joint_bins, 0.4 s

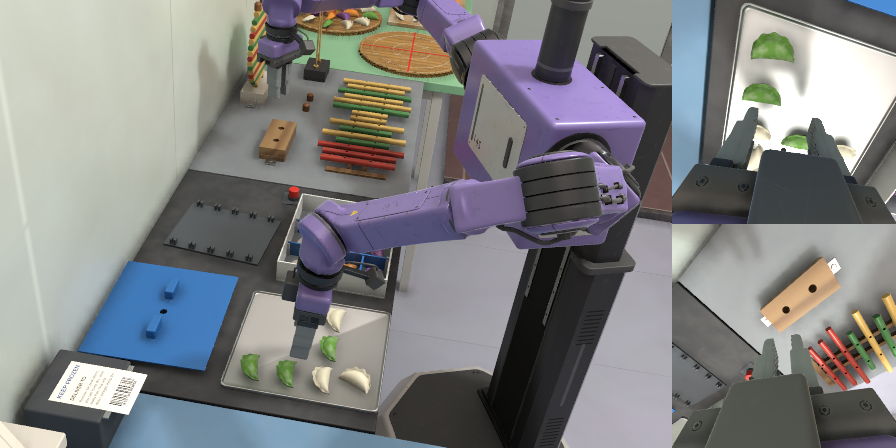R joints 153 82 31 107 61 113 -146, 440 -440 162, 0 0 -100, -77 -64 0, 18. L joints 131 41 32 109 -55 -58 47, 506 233 65, 12 -5 -99, -28 -96 1, 58. Torso joints 681. Base. Camera 726 1117 926, -23 -79 -57, -97 22 9

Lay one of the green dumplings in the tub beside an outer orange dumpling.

129 129 128 129 127 129 128 49 116 127 126 117 125 137 117 158 128 128 128 128
